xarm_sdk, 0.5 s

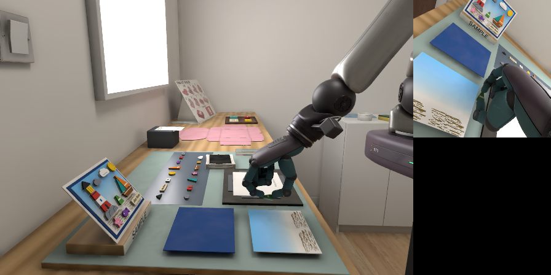R 489 74 869, 3 -1 -100, 96 -29 3, 6, tips 17 31 107, 18 61 108, 7 44 67, -10 41 60, -22 40 54. Base. Camera 703 597 1123, -16 -96 -22, -99 17 -2
arm.set_servo_cartesian([488.8, 73.7, 868.8, 178.4, 0.2, 72.9])
arm.set_gripper_position(54)
arm.move_thumb(17.5, 31.4, 106.7)
arm.move_index(18.2, 60.9, 108.1)
arm.move_middle(6.6, 44.2, 67.4)
arm.move_ring(-10.3, 40.9, 60.2)
arm.move_little(-21.5, 40.5, 54.3)
base.move(0.0, 0.0, 0.0)

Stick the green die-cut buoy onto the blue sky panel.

arm.set_servo_cartesian([478.1, 152.4, 852.0, 178.1, 0.0, 73.3])
arm.set_gripper_position(19)
arm.move_thumb(17.3, 33.0, 105.0)
arm.move_index(18.4, 57.2, 106.5)
arm.move_ring(-10.5, 41.1, 60.2)
arm.move_little(-21.1, 40.5, 54.2)
base.move(-0.2, -0.2, 0.0)
